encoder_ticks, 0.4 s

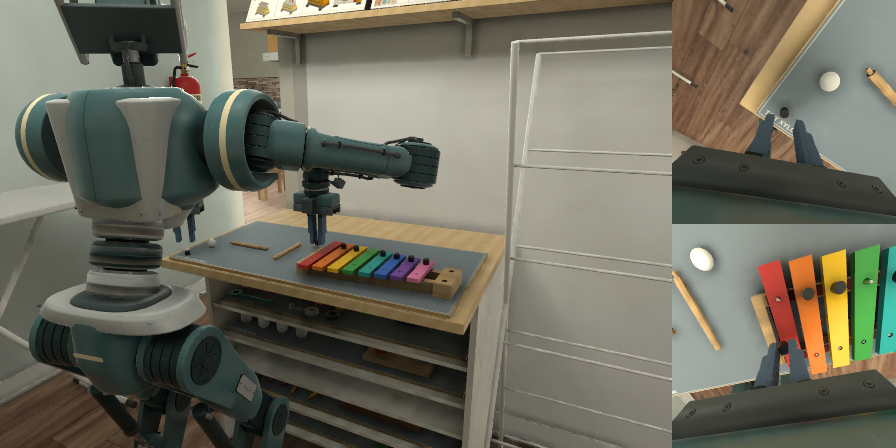R joints 67 63 -80 128 -104 88 77, 342 -231 88, -1 0 -100, -20 -98 0, 14. L joints 64 49 -83 126 -111 90 -90, 340 166 62, 0 0 -100, 25 -97 0, 28. Torso joints 353. Base. Camera -698 -621 460, 91 30 -29, 30 -95 -2
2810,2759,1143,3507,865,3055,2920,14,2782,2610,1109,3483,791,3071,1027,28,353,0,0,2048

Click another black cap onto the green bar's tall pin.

2798,2922,1176,3429,916,3010,2687,7,2782,2610,1109,3482,791,3071,1027,28,353,0,0,2048
